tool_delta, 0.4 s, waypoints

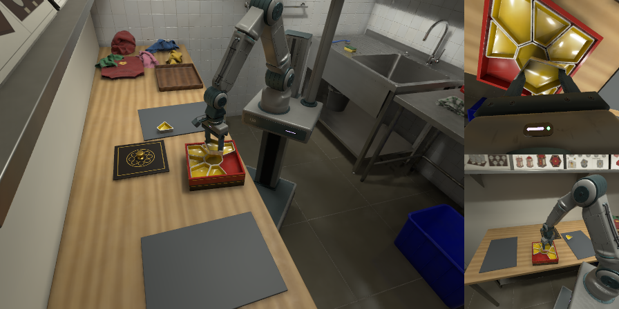R -34 685 870, -1 100 0, -69 -1 72, 69. Base. Camera 802, 4 64 76, 100 -6 0

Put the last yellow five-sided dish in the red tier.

R501403508500500476505
